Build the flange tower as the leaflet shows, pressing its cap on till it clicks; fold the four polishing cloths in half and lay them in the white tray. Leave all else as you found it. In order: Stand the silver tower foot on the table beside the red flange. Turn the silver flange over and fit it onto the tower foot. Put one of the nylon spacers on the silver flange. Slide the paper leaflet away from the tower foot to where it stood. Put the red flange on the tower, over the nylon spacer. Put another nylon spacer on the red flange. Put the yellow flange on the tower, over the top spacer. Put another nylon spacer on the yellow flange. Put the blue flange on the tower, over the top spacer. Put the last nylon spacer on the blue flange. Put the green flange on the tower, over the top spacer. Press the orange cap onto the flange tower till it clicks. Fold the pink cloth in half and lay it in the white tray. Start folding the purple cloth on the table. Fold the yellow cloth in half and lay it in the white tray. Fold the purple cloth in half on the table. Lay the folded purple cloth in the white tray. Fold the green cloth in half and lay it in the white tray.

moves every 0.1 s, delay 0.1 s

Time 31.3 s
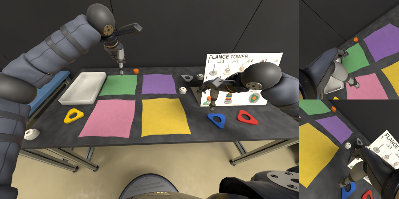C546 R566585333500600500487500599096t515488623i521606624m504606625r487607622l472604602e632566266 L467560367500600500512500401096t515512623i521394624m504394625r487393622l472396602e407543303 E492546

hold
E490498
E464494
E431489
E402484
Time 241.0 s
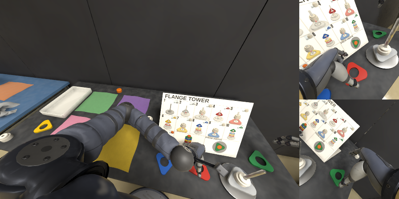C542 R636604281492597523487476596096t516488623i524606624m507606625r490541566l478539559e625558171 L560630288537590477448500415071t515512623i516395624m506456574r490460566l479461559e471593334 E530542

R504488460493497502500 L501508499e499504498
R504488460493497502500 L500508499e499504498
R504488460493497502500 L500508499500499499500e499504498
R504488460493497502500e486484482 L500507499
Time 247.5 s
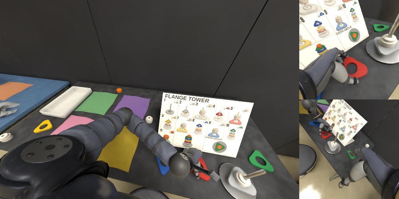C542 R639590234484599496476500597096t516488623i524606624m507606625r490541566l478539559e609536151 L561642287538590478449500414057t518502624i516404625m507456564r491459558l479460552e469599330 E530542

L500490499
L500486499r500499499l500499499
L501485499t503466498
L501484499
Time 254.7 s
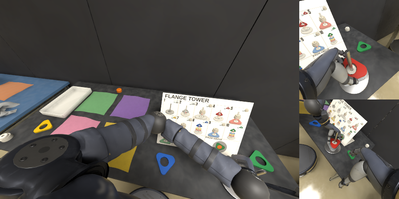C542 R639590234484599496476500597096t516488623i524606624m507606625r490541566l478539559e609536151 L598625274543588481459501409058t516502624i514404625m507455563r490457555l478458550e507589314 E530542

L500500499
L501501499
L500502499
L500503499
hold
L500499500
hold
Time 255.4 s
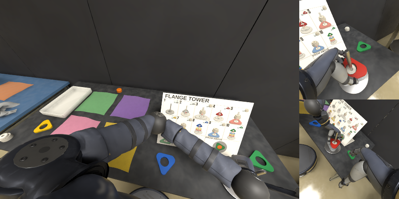C542 R639590234484599496476500597096t516488623i524606624m507606625r490541566l478539559e609536151 L598625274544588481459501409057t516502624i514404625m507455563r490457555l478458550e507590314 E530542

hold
hold
hold
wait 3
L500501500
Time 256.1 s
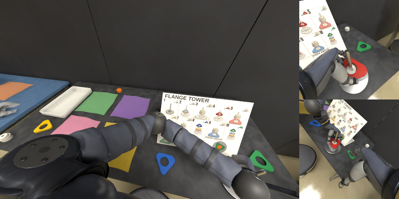C542 R639590234484599496476500597096t516488623i524606624m507606625r490541566l478539559e609536151 L598625274543588481459501409057t516502624i514404625m507455563r490457555l478458550e507590314 E530542

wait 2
L500502500
L500501499
L500499500
L500500500
L499499500
L500498500
L501499501
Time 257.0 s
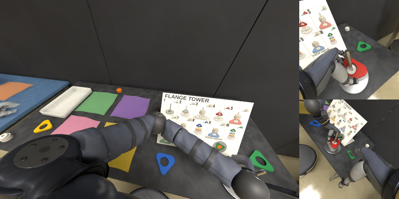C542 R639590234483599496476500597096t516488623i524606624m507606625r490541566l478539559e609536151 L598625274543588481459501409057t516502624i514404625m507455563r490457555l478458550e507590314 E530542

L501498501
L501498500
L500499500
L500501500
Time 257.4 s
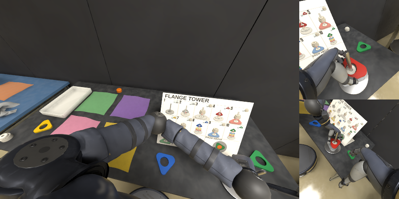C542 R639590234483599496476500597096t516488623i524606624m507606625r490541566l478539559e609536151 L598624274543588481459501409057t515502624i514404625m507455563r490457555l478458550e507590314 E530542

L499502500
hold
hold
hold
L499499498
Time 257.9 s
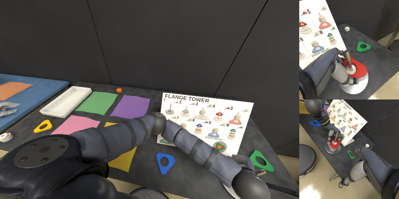C542 R639590234484599496476500597096t516488623i524606624m507606625r490541566l478539559e609536151 L598625274543588481459501409057t516502624i514404625m507455563r490457555l478458550e507590314 E530542

hold
hold
L499497499
L499498500
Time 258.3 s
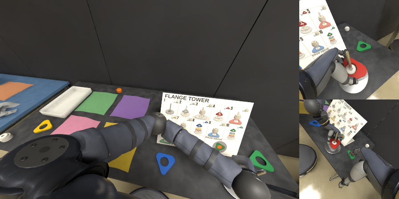C542 R639590234483599495476500597096t516488623i524606624m507606625r490541566l478539559e609536151 L598625273543588481459501409057t515502624i514404625m507455563r490457555l478458550e507590314 E530542

L500500500
L500502500t502466499
L499502500
L499502500
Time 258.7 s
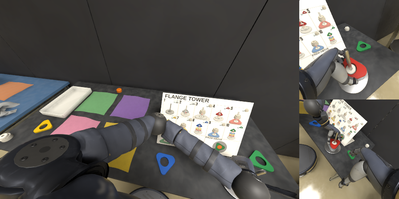C542 R639590234483599495476500597096t516488623i524606624m507606625r490541566l478539559e609536151 L598626273543588482459501409057t515502624i514404625m507455563r490457555l478458550e507590313 E530542

L499502500
L499502500501500499500
L499502500
L499503500501500500500
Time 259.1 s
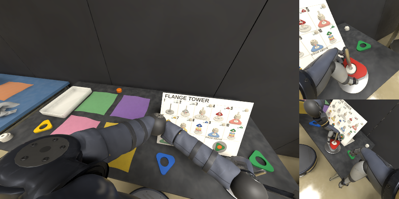C542 R639590234484599496476500597096t516488623i524606624m507606625r490541566l478539559e609536151 L598627273544588482459502409058t515502624i514404625m507455563r490457555l478458550e507591313 E530542

L500503500
L500503500
hold
L500502500499500501500
hold
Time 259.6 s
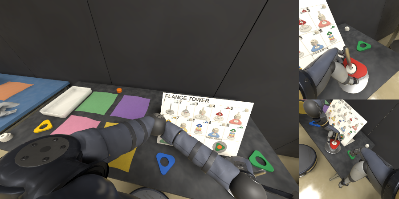C542 R639590234484599496476500597096t516488623i524606624m507606625r490541566l478539559e609536151 L598627273544588482459502409058t517502624i514404625m507455563r490457555l478458550e507591313 E530542

L500502500499501501500
L500499500500500500500
hold
hold
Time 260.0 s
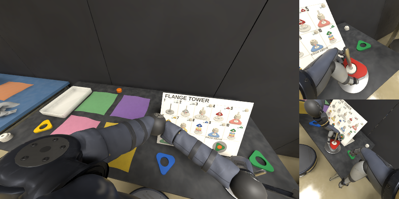C542 R639590234484599496476500597096t516488623i524606624m507606625r490541566l478539559e609536151 L598627273543588481459501409058t516502624i514404625m507455563r490457555l478458550e507591313 E530542

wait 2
L500501500t500479501i502520502
Lt500497501i500503501
Lt500501500i500499500
Lt500502500i500498500
Lt500503500i500497500
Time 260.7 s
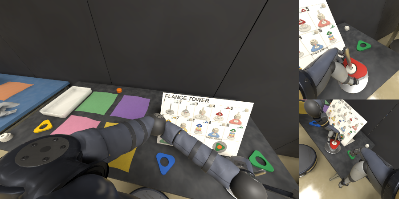C542 R639590234484599496476500597096t516488623i524606624m507606625r490541566l478539559e609536151 L598627273544588481459501409060t516504624i514402625m507455563r490457555l478458550e507591313 E530542

Lt500504500i500495500m500500502r500501502l500501501
Lt500508498i501493498m500501506l501503503
Lt499506499m500502507r500501505l500501504
Li501497499m500501507r500501504l501502504
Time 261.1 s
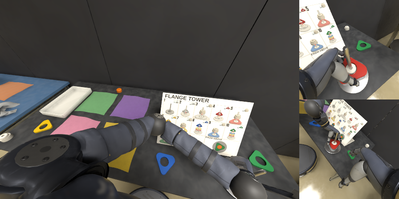C542 R639590234484599496476500597096t516488623i524606624m507606625r490541566l478539559e609536151 L598627273543588481459501409068t516509624i514397624m507456565r490458557l478459552e507592313 E530542

Lt499501500m500500506r500501507l500501505
hold
Lr500501504l500500503
hold
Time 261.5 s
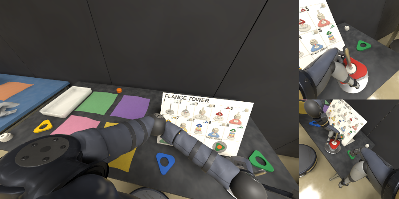C542 R639590234484599496476500597096t516488623i524606624m507606625r490541566l478539559e609536151 L598627273544588481459501409072t515513623i515396624m507457573r490459564l478461557e507592313 E530542

Lr500500501l501500502
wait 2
L495491502
L488482505
L477478511
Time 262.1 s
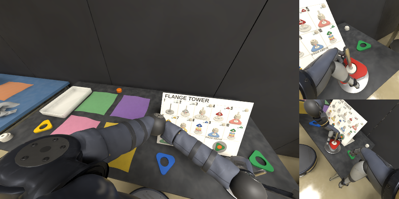C542 R639590234483599496476500597096t516488623i524606624m507606625r490541566l478539559e609536151 L597626274544588481459501409071t515513623i515396624m507456574r490460566l479461560e506591314 E530542

L468478517500501500500e477492525
L463478521498504501500e469490530
L463478523497506502500e464489531
L464478524496507502500e460488530
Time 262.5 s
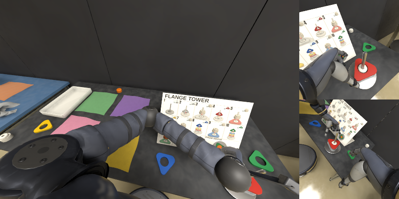C542 R639590234483599496476500597096t516488623i524606624m507606625r490541566l478539559e609536151 L585616280543588479456500410071t515513623i515396624m507456574r490460566l479461560e497588324 E530542

L464478524496507501500e457488527
L464478525496507502500e455487524
L464478525497507502500e453486521
L463478524497507502500e451485518
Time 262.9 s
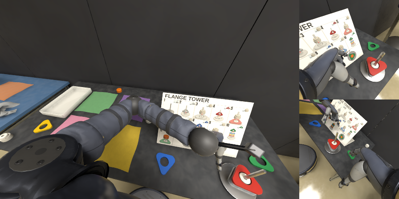C542 R639590234483599496476500597096t516488623i524606624m507606625r490541566l478539559e609536151 L569606290538588471448494415071t515513623i515396624m507456574r490460566l479461560e479583336 E530542

L463479523497507502500e450485514
L463479523497507502500e449484510
L463479523497507502500e449483506
L463480523497506502500e447484503
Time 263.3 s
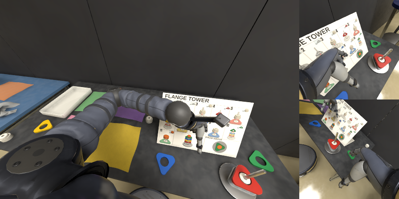C542 R639590234483599496476500597096t516488623i524606624m507606625r490541566l478539559e609536151 L553597301533587463439489421071t515513623i515396624m507456574r490460566l479461560e457576342 E530542

L462481522497506501500
L460482520498505501500
L459483519498505501500
L459484519498505501500
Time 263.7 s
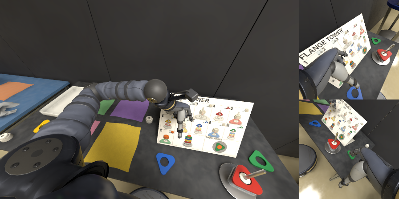C542 R639590234483599496476500597096t516488623i524606624m507606625r490541566l478539559e609536151 L536588310528586458433486427071t515513623i515396624m507456574r490460566l479461560e434570342 E530542

L458486519499504501500
L457491518499503501500
L456496517
L456500517
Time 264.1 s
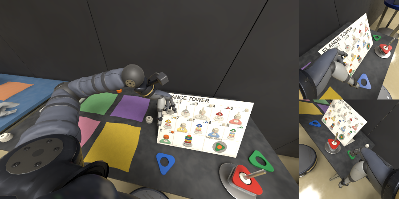C542 R639590234483599496476500597096t516488623i524606624m507606625r490541566l478539559e609536151 L517583318524586455429484431071t515513623i515396624m507456574r490460566l479461560e412564334 E530542

L456503517501500500500
L460510519502499500500
L467517521502498499500
L477526525503496499500
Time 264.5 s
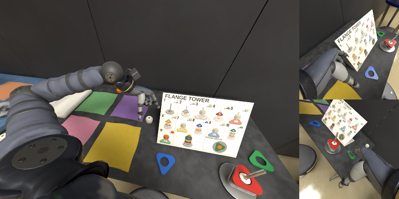C542 R639590234483599496476500597096t516488623i524606624m507606625r490541566l478539559e609536151 L499584326525586456429485431071t515513623i515396624m507456574r490460566l479461560e392558318 E530542

L485533528504495499500
L491536529504495498500
L495537528504496498500
L501537527505496499500
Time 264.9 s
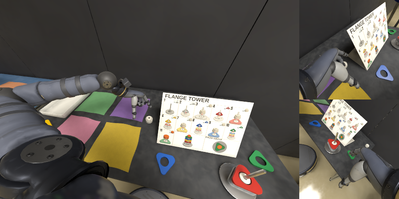C542 R639590234484599496476500597096t516488623i524606624m507606625r490541566l478539559e609536151 L492598338530587462434490426071t515513623i515396624m507456574r490460566l479461560e385554310 E530542

L507538527505495499500
L511538527505495499500
L511536526505496499500
L509528520504497499500
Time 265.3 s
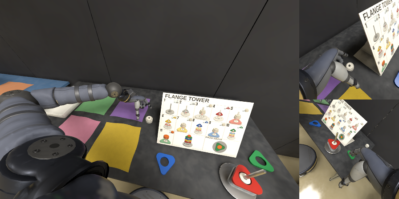C542 R639590234484599496476500597096t516488623i524606624m507606625r490541566l478539559e609536151 L494614351533589469438496422071t515513623i515396624m507456574r490460566l479461560e389561315 E530542

L505519513502497499500
L502509506e504502504
hold
L501499500501500500500
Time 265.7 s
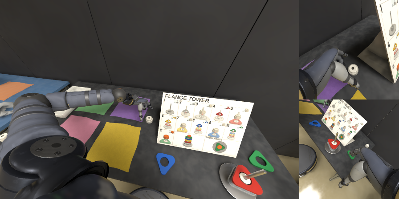C542 R639590234484599495476500597096t516488623i524606624m507606625r490541566l478539559e609536151 L497623357535590473441499419071t515513623i515396624m507456574r490460566l479461560e393565318 E530542

hold
hold
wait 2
Li501498499m499500501
Li503498500m499499512
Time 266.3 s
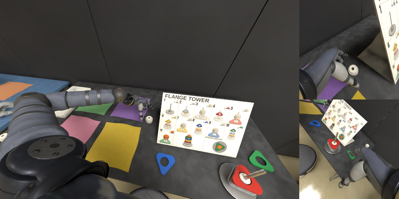C542 R639590234484599496476500597096t516488623i524606624m507606625r490541566l478539559e609536151 L497623357535590474441500419071t515513623i515396624m507456574r490460566l479461560e393565318 E530542

Li506498500m498486535
Li507497500m499463547
Li506499500m501443538
Lm502455517
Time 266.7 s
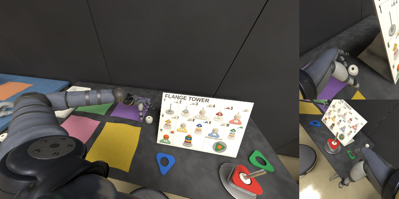C542 R639590234484599496476500597096t516488623i524606624m507606625r490541566l478539559e609536151 L497623357535590474441500419083t515513623i522395624m504435617r490460566l479461560e393565318 E530542

Lm501473502
Lm500488499
Lm500493500
L500502500t500492501i500508501m500511500
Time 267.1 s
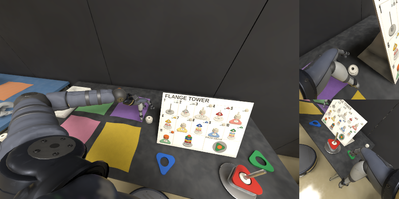C542 R639590234484599496476500597096t516488623i524606624m507606625r490541566l478539559e609536151 L497623357535590474441500419096t515513623i524394624m506396625r490460566l479461560e393565318 E530542

L500506501t500488501i500512501m500512500
L501512501t500486501i500512500m500511500
L502516501t500492500m500505500
L503517501t500494500i500501499m500505500
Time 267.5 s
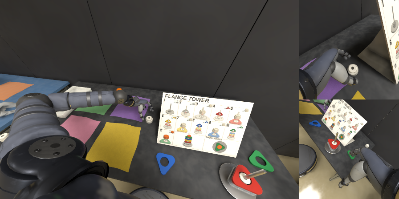C542 R639590234484599496476500597096t516488623i524606624m507606625r490541566l478539559e609536151 L497627357535590474441500419077t515500624i524408626m506407625r490460566l479461560e393566318 E530542

L503517501t500497500m500501500
L502516501t500490501i500505501m500504500r500500499l500500499
L501515500t500498500i500504500m500501500r499500500l500499500
L501514500t500494500i500503500m500504500l500500499
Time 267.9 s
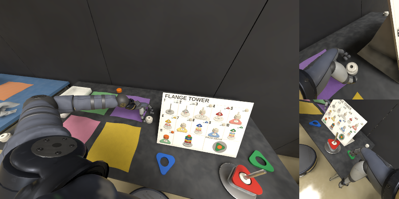C542 R639590234484599496476500597096t516488623i524606624m507606625r490541566l478539559e609536151 L498634358535590474441500419067t515493625i524410626m506411625r490460566l479461559e395570320 E530542

L502513500t500503500m501500500r500500501l500500501
L501510500
L501507500m500499500
L500504500
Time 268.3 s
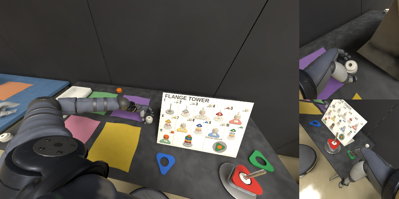C542 R639590234484599496476500597096t516488623i524606624m507606625r490541566l478539559e609536151 L499639358535590474441500419067t515494625i524412625m507412625r490460566l479461560e397572320 E530542

hold
hold
L500500500
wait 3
Lt500497500i500504500m500505500
hold
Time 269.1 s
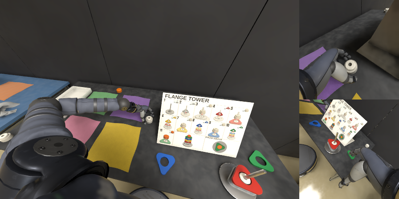C542 R639590234484599496476500597096t516488623i524606624m507606625r490541566l478539559e609536151 L499640358535590474441500419067t515494625i524412625m506412625r490460566l479461560e397573320 E530542

Li500505500m500505500
L500501500t500497500i500505500m500505500
Lt500497500i500505500m500505500
L500500500i500505500m500505500
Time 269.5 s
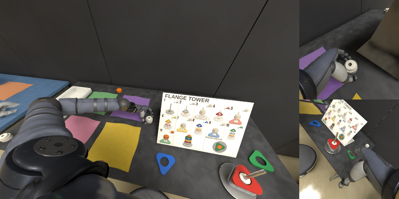C542 R639590234484599496476500597096t516488623i524606624m507606625r490541566l478539559e609536151 L499640358535590474441500419057t515491625i524418625m506419625r490460566l479461560e397573320 E530542

Lt500497500i500505500m500505500
Lt500497500i500505500m500505500
Lt500496500i500505500m500505500
Lt500496500i500505500m500505500
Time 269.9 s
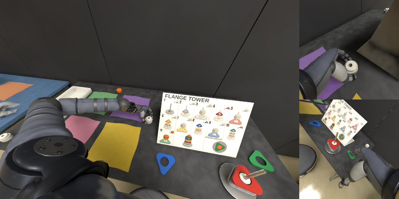C542 R639590234484599496476500597096t516488623i524606624m507606625r490541566l478539559e609536151 L499640358535590474441500419048t515487625i524424626m506424626r490460566l479461560e397573320 E530542

Lt500496500i500505500m500505500
Lt500497499i500502499m500502499l500500499
Lt500489498i500504499m500504498r500500498l500500498
Lt501482497i499507498m500506497r500500497l501500497
Lt501482498m500507498
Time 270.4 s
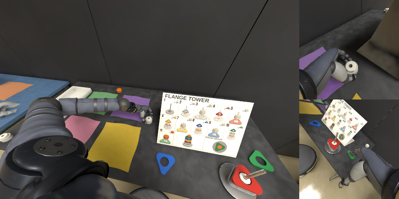C542 R639590234484599496476500597096t516488623i524606624m507606625r490541566l478539559e609536151 L499640358535590474441500419045t515486624i524427625m506427625r490460566l479461559e397573320 E530542

Lt501482498i499510499m500509498r500500497l501499497
Lr500500497
Li499510498l500500498
Lt502482497r500500497l500500498
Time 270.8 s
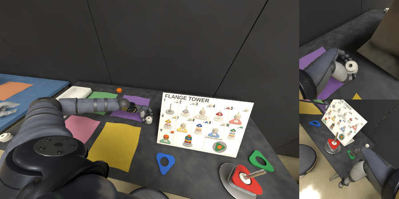C542 R639590234484599496476500597096t516488623i524606624m507606625r490541566l478539559e609536151 L499640358535590474441500419043t515485625i524427626m506427625r490460562l479460556e397573320 E530542

hold
Lr500500497l500499498
L500498500
L500496500r500499498l500499498
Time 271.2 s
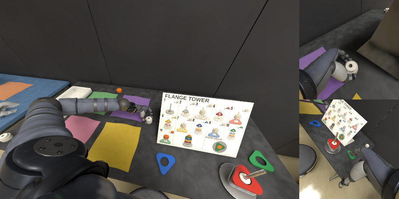C542 R639590234484599496476500597096t516488623i524606624m507606625r490541566l478539559e609536151 L499640358535590474441500419043t515485625i524427625m506428625r490460559l479460554e397573320 E530542

L500491500
L499486500
L498478498r499499499l500499499
L497469496
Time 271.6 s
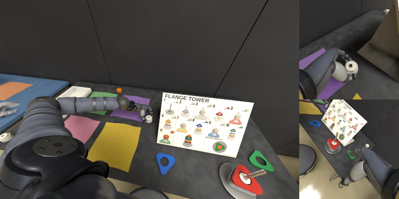C542 R639590234484599495476500597096t516488623i524606624m507606625r490541566l478539559e609536151 L499637358535590474441500419043t515485625i524427625m506428625r491459557l478459552e396571320 E530542

L494462492499501500500
L492461484497502501500r500499499
L491462480497503501500
L490463478497504501500
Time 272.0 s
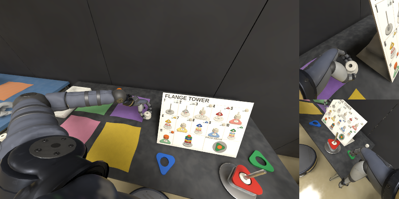C542 R639590234484599495476500597096t516488623i524606624m507606625r490541566l478539559e609536151 L496621354535590472440498420043t515485625i524427625m506428625r490458557l478458551e392564317 E530542

L490463477496504501500
L493462476496504501500
L497462476496504501500
L502463476496504502500
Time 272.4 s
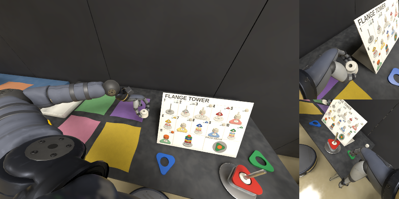C542 R639590234484599495476500597096t516488623i524606624m507606625r490541566l478539559e609536151 L492605344531589467436494424043t515485625i524428625m506428625r490458556l478458551e386556311 E530542

L506464475496505502500
L509464476497505501500
L515468477497504501500
L524475479498503501500
